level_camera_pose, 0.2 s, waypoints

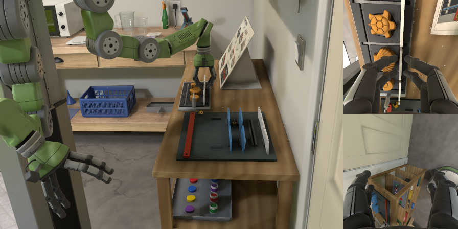R -236 511 700, 60 80 -2, -80 60 -1, 126, tips 18 -74 147, 18 74 147, -18 74 147, -18 -74 147. L 113 587 1560, 0 100 -2, 100 0 -9, 12, tips 18 15 146, 18 -14 146, -18 -14 146, -18 14 146. Base. Camera 640, -3 42 91, 100 6 0
R441628425560580498420560499126t500500500i500500500m500500500r500500500 L528647640500600498600500491012t500500500i500500500m500500500r500500500 B500500500

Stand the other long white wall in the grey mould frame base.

L528634640499600499600501491018t500501500i500497500m500497500r500503500 B500501500
